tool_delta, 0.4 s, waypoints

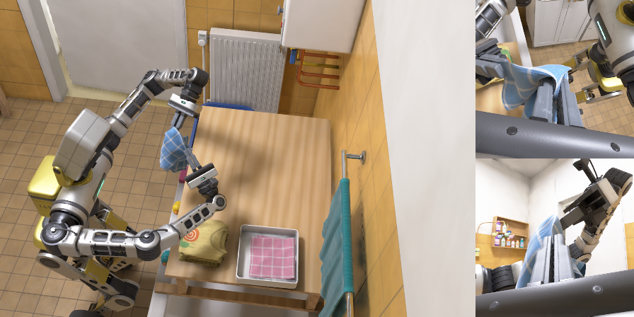R -124 1325 1081, -50 -59 63, 85 -20 49, 2. L -177 1285 1147, -40 64 -65, -85 0 52, 7. Base. Camera 2484, 3 78 62, 100 -4 0

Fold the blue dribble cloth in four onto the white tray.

R505501504500500500498 L504500496500500500498 B500500500
